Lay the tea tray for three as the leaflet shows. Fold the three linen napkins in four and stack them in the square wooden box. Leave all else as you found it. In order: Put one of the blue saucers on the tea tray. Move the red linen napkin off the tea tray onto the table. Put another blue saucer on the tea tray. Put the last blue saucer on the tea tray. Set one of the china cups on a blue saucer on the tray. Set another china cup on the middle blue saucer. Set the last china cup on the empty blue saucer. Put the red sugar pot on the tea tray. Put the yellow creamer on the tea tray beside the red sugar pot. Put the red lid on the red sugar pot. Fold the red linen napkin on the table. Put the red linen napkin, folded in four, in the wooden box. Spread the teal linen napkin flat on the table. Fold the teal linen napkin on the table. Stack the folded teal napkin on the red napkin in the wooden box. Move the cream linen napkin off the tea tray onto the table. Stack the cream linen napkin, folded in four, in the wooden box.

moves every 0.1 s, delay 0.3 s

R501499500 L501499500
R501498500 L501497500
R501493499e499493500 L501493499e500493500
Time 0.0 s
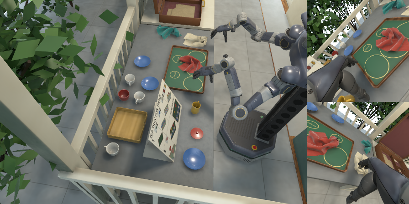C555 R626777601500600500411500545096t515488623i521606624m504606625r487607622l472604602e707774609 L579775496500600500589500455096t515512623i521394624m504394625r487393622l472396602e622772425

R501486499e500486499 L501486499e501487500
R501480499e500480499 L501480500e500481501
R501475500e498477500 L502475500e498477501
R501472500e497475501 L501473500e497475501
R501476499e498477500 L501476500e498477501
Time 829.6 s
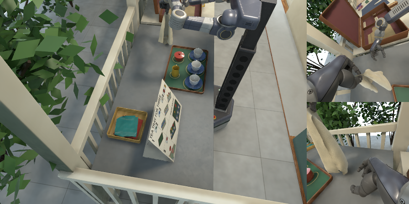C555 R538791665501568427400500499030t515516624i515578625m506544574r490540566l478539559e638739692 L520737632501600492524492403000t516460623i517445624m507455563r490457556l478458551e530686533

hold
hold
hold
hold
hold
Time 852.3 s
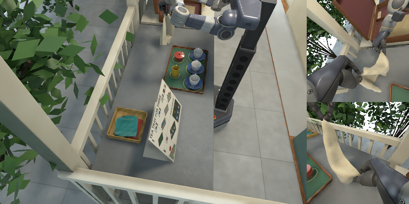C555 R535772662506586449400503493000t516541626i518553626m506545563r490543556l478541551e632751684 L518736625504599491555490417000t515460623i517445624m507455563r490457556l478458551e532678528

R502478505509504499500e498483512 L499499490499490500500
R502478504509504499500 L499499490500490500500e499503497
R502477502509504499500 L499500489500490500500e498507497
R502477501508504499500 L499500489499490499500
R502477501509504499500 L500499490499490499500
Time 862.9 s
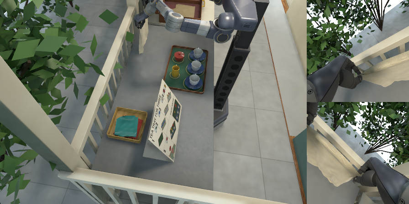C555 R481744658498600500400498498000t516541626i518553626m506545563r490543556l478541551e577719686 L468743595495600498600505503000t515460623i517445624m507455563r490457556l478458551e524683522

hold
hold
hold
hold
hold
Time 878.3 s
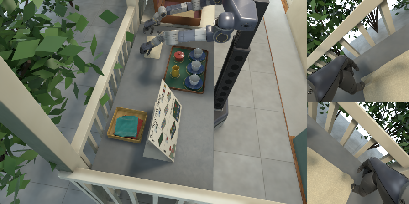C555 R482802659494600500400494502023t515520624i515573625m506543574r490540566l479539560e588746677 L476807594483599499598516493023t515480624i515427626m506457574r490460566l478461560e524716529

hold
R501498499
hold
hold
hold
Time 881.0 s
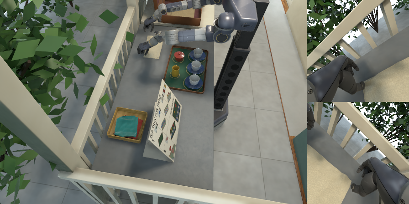C555 R483799660494600500400494498023t515520624i515573625m506543574r490540566l479539560e588745678 L470807594483599499598517493023t515480624i515427626m506457574r490460566l478461560e524716530

R511492492500487499500t500497500i500503500 L503490501500505498500t500501500i500499500
R512491491501485499500 L503488501500505498500
R512490491500485500500t500497500i500502500 L502487501500506498500t500502500i500498500
R513491491500485499500 L502487501500507497500i500499500
R513491490500484499500t500497500i500503500e500493505 L503487502500508497500t501502500i500498500
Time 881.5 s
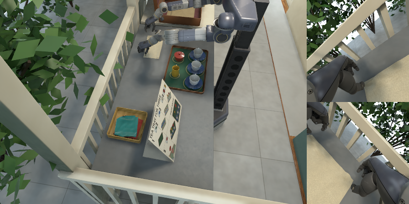C555 R487796656495600500403495476027t515518624i515576625m506543574r490540566l479539560e591743681 L471802595487599500598513485024t515480624i515426626m506457574r490460566l478461560e523712527

R512492489501485500500e500493505 L503489503499510497500
R512494488501486500500t500497500i500503500 L505490504499512497500t500503500i500498500
R512496487501486499500i500502500 L506490504498514497500e499488497
R511496487501486500500t500497500i500503500 L505490504498515497500t500503500i500497500e499487499
R511496486501486500500 L505491504498515496500e500489497
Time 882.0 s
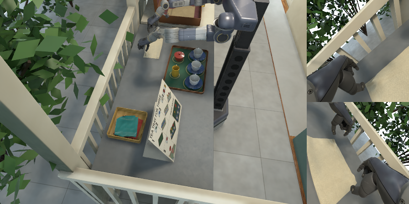C555 R493793651496600500412496452032t515514624i515579625m506543574r490540566l479539560e593741683 L473796597492600500595508469027t515483624i515423626m506457574r490460566l478461560e522706523

R512496486502486500500t500496500i500503500 L506492504498515496500t500503500i500497500e499491498
R512496486502486500500 L506491505499516497500
R512496487501486500500t500497500i500503500 L505491504499516497500t500503500i500497500
R511496487501486500500 L505491504498515497500
R510496486502487500500t500497500i500503500 L506491505498515497500t500502500i500498500
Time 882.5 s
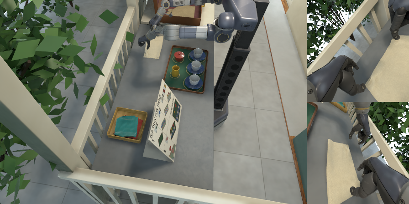C555 R500791643496600502430498429039t514510624i515583625m506543574r490540566l479539560e592740684 L476791600499600498580500440034t515487624i515420626m506457574r490460566l478461560e522700522

R510497486501488500500 L506491505499516498500
R509498486501488501500t500497500i500503500 L505492505499516499500t500502500i500499500
R507499487501489501500t500497500i500503500 L505493506499516500500e501510497
R505499487500489501500t500497500i500503500 L505492506500516500500i500499500e500509500
R504499487500490501500t500497500i500503500 L505493506500516500500i500499500
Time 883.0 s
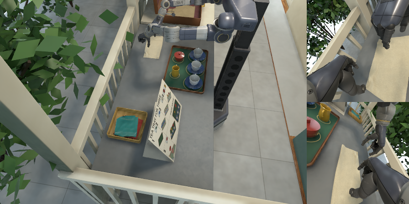C555 R504789637494600503448500415044t515507624i515587625m506543574r490540566l479539560e591740683 L478787603501600495561495421037t515489624i515417626m506457574r490460566l478461560e522703519

R504499487500490501500t500497500i500503500 L504493506500516501500t500501500i500499500
R505499487500490501500 L505493507500516501500i500499500
R505500487500490501500t500497500i500503500e491496497 L505493507500516501500t500501500i500499500
R505500486500490501500 L505493507500516501500
R504499487501490501500t500496500i500503500 L505493507500516501500t500501500i500499500
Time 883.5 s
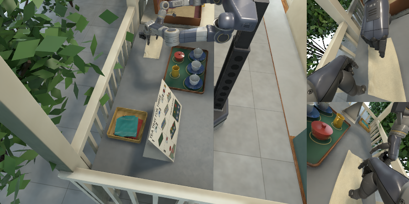C555 R506789629492600502467499405051t515502624i515592625m506543574r490540566l479539560e588740682 L481783607499600494532495405039t515491624i515416626m506457574r490460566l478461560e523708519

R504499488501490501500 L505493506500515501500
R504499489500492501500i500502500 L503493505500514501500
R504499491500494501500 L503495504500511500500
R503499494500496501500 L503497502500506500500
L502498501500503500500
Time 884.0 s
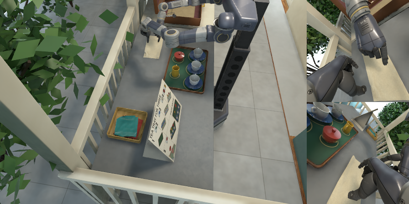C555 R507789623490599501483499401057t515498624i515595625m506543574r490540566l479539560e584739680 L482780611496600495506495400041t515492624i515415626m506457574r490460566l478461560e523712523

R501499499500499500500
hold
hold
R501500499
R501505499e498504500 L501504499e499502501
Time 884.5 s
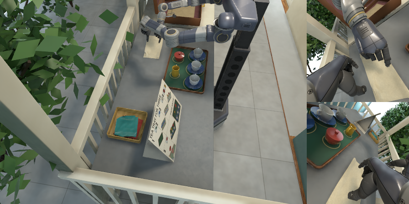C555 R508789622489599501488499401057t515498624i515596625m506543574r490540566l479539560e583739680 L482779612496600495500495400041t515492624i515415626m506457574r490460566l478461560e523713524

R501513499e498513500 L501512499e499511501
R501519500e498520499 L501519499e500521501
R500523499e499522498 L501523499e501524501
R500523499e499522498 L501523499e501524502
R501520499e499520499 L502520499e500521501
R502512499e498516500 L502512499e500516501
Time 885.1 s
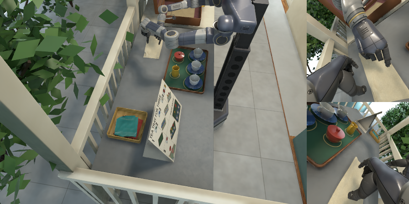C555 R508796622489599501487499401057t515498624i515596625m506543574r490540566l479539560e583747680 L482786612496600495500495400041t515492624i515415626m506457574r490460566l478461560e523720524

L501504499
R501500500
hold
hold
hold
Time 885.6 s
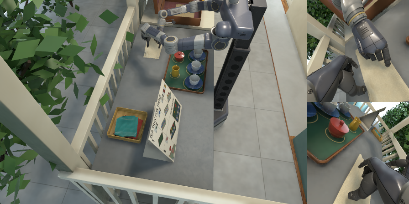C555 R508803622489599501488499401057t515498624i515596625m506543574r490540566l479539560e583753680 L482794612496600495500495400041t515492624i515415626m506457574r490460566l478461560e523726524

R501501499500501500500
R500504499
R500507499500501500500
R501509499500501500500
R501509499500501500500
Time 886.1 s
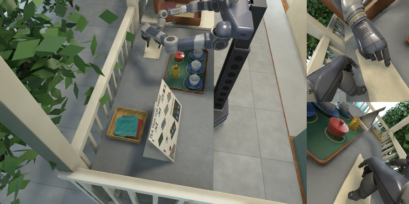C555 R508805622489599501487499401057t515498624i515596625m506543574r490540566l479539560e583754679 L482794612496600495500495400041t515492624i515415626m506457574r490460566l478461560e523726524

R500507499500501500500
R500504499
R501502499
hold
hold
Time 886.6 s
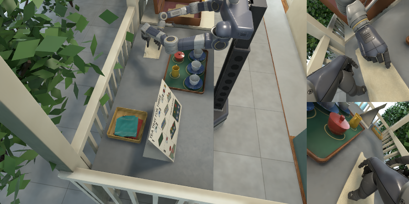C555 R507809622490599501485499401057t515498624i515596625m506543574r490540566l479539560e584756678 L482794612496600495500495400041t515492624i515415626m506457574r490460566l478461560e523726524

hold
R501501499
R501502499
R501502499
R501502499
hold
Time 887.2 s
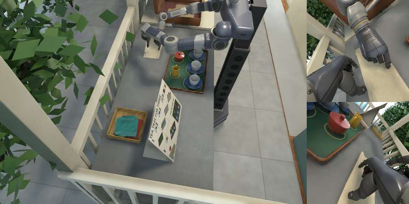C555 R508810622490599501485499401057t515498624i515596625m506543574r490540566l479539560e584756678 L482794612496600495500495400041t515492624i515415626m506457574r490460566l478461560e523726524

R501500500
hold
hold
R501500499
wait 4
R501500500
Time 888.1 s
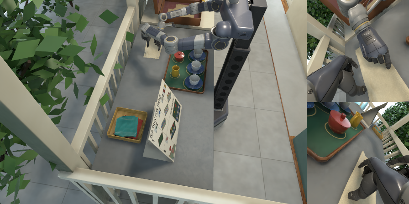C555 R508811622490599501485499401057t515498624i515596625m506543574r490540566l479539560e584757678 L482794612496600495500495400041t515492624i515415626m506457574r490460566l478461560e523726524

hold
R501500499
R501500499
hold
hold
hold
R501500499
hold
hold
hold
R501500499
hold
R501500500
R501500500
hold
Rt501500500
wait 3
R501500499
hold
R501501499t501500501
hold
hold
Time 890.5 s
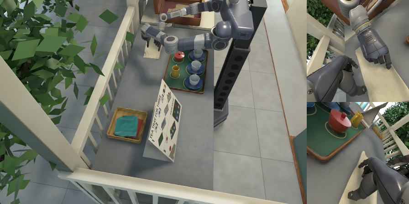C555 R508812622490599501485499401057t515498624i515596625m506543574r490540566l479539560e584757677 L482794612496600495500495400041t515492624i515415626m506457574r490460566l478461560e523726524

Rt501500500
Rt501502500i501497500
Rt501507501i501492501m500500498r500500498l500501498
Rt501510501i501489501m500500497r500500497l501500497
R501501499t500511501i500490501m500500497l501500497
R500501498m500500497r500500497l501501497
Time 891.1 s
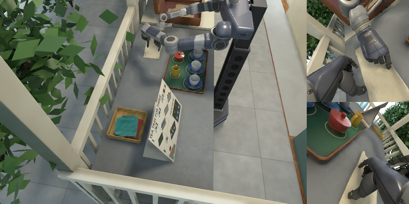C555 R508812622490599501485500401056t515498625i515594625m506543574r490540566l479539559e584757677 L482794612496600495500495400041t515492624i515415626m506457574r490460566l478461560e523726524

R500502497t501508500i500495500m500500497r500500497l501500498
Rt501507500m500500497r500500497l500500498
R501502498t501507500i500496500m500500497r500500497l500500498
R501502498t501508499i500495499m500500497l500500498
R501502497i500495499m500500497r500501497l500501498
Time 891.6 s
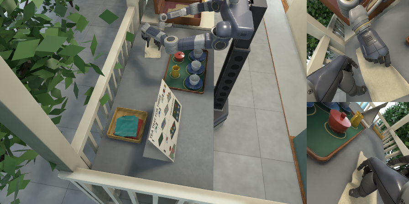C555 R507811621489599501485500401042t514506625i515583626m506543569r490540561l479539555e584757677 L483794612496600495500495400041t515492624i515415626m506457574r490460566l478461560e523726524

R501502497t501509499i500494499m500500497l500501498
R501502497t501509499i500494499m500501498
hold
R501501497t501502500i500501500m500500503r500500502l500500502
R501501497t501498501i500505501m500499507r500499504l500499503
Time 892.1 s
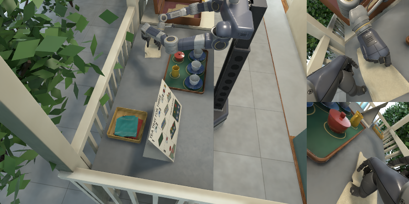C555 R507811620489599501485500401031t514514624i515576625m506544564r490541557l479541552e583757677 L483794612496600495500495400041t515492624i515415626m506457574r490460566l478461560e523726524

R501501497t501496501i500507501m500499509r500499508l500498507
Ri500506500m500500506
Rt502497500i500505500m500501504r499501504
R501502499t502497500i500502500
Rt502497500r500500501l501500501
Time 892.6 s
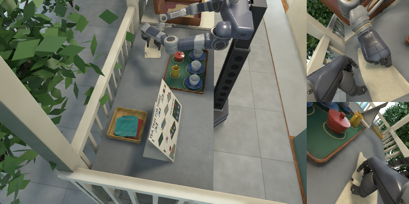C555 R507811619490599501485500401032t514514624i515579626m506543572r491540563l478539557e583757677 L482794612496600495500495400041t515492624i515415626m506457574r490460566l478461560e523726524

Ri500499500
Rt503497500
hold
Rt502500501
R501501499t501505500i500495500m500500499r500500499l500501499
Rt501510499i500491499m500500497r500500497l500500498
R501501498t501512499i501490499l501500497
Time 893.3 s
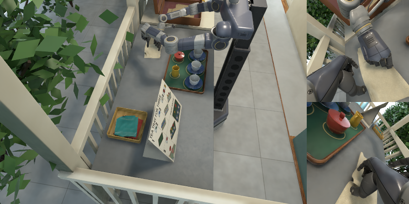C555 R507811619489599501485500401036t514512624i515582626m506544574r490540566l479539560e583757677 L482794612496600495500495400041t515492624i515415626m506457574r490460566l478461560e523726524

R500501497t501512499i501491499m500500497r500500497l501500497
R500501496t501510499i501493499m500500497r500500497
Rt501508499i500494499m500500497r500500497l500500497
R501500497t501507499i500495499m500500497r500500497e498498501
R501500497t501506500i500495500m500500497r500500497l500500498
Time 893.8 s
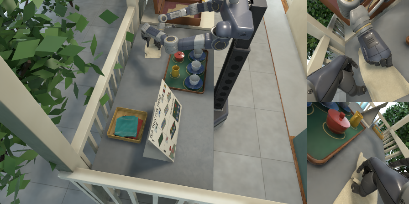C555 R507811619490599501485500401019t515523623i516570625m506544571r490540563l480539556e582757676 L483794612496600495500495400041t515492624i515415626m506457574r490460566l478461560e523726524

R501500497i500496500m500500497r500501497l500501498
R501500497t500505500i500496500m500500497
R500500497t500505499i500496499m500500497
R500500497t500506499i500495499m500501498r499501499l500501499
hold
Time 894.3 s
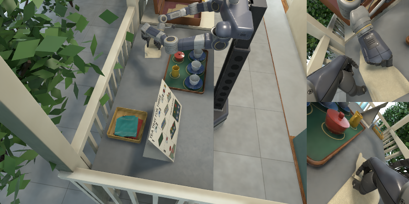C555 R507811618490599501485499401008t516531623i516563624m507544566r491540558l479540553e582757677 L482794612496600495500495400041t515492624i515415626m506457574r490460566l478461560e523726524

R501499498t500504500i500497500m500501499l500501499
R501499497i500497500r500501499l500501499
Rt500503500i500497500
Rr500501499
Rt500501500i500499500m500500501r500501500
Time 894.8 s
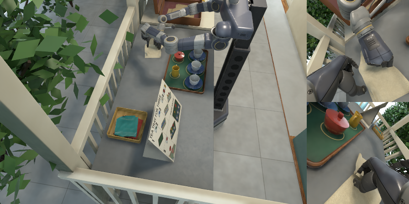C555 R507812616490599501485499401000t516538622i516558623m507545562r490541557l478541551e581757676 L482794612496600495500495400041t515492624i515415626m506457574r490460566l478461560e523726524

Rt500499501i500501501m500499502r500501501l500500501
Rt500498501m500499503r500500502l501499502
Rt500498501i500501501m500499504r500499503l501499503
Rm500500504r500499503l501499503
Rm500500504r500499503l500499503
Rm500500504r500499503l500499503
Rt500503499i500496499
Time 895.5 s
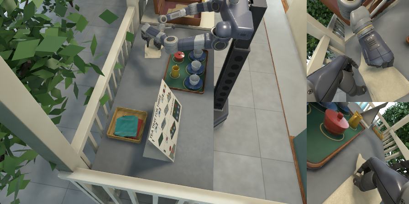C555 R507811616490599501485499401000t515537623i516558625m507544567r490542559l479541554e581757676 L482794612496600495500495400041t515492624i515415626m506457574r490460566l478461560e523726524

Rt501507498i501492498m500500498r500501499l500500499
Rr500500497l501501498
Rt500506498i501494498r500500497
Rt500506498m500500497r500500497l501501498
Rl500500498
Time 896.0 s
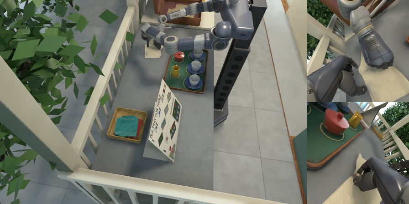C555 R507812616490599501485499401000t516539623i516555624m507544569r490541561l478540556e581757676 L482794612496600495500495400041t515492624i515415626m506457574r490460566l478461560e523726524

Rm500500497r500501498l500500498 Lt500502500i500498500
Rm500501497r499501498l500500498 L501501501500501501500
L501503503501502501500
Rr499501499l500501499 L502507507502504500500t500504500i500496500
L501511511502507501500t500502500i500498500
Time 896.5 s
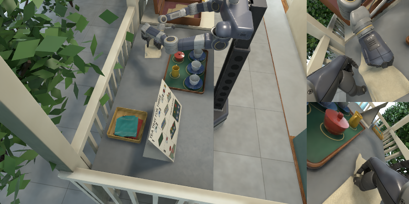C555 R507811616490599501485499401000t516539623i516555624m507544565r490542557l479541552e581757676 L482794612496600495500495400042t515492624i515414626m506457574r490460566l478461560e523727524

Rr500501499 L502514513502508501500t500505500i500495500
L502516512503506501500t500502500i500498500
L502516510502504501500t500505500i500495500
L502515508t500502500i500498500
L502513506500501500500t500503500i500497500
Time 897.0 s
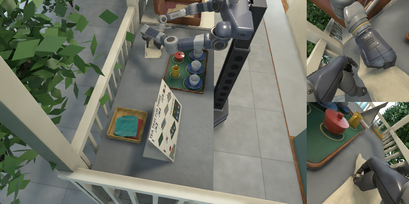C555 R507812616490599501485499401000t516539623i516555624m507545563r490543556l478542551e581757676 L483801618494600500488499401050t515497624i515409626m506457574r490460566l478461560e525733532

L502510504
L502508501
L501507500
L500504499
L501502500
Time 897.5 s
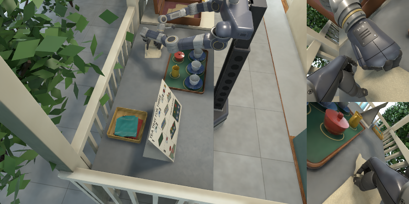C555 R507811616490599501485499401000t516539623i516555624m507545563r490543556l478542551e581757676 L483808622494600500486500401055t515501624i515405626m506457574r490460566l478461560e527737538

L502501499
L502500499
hold
hold
L501500499
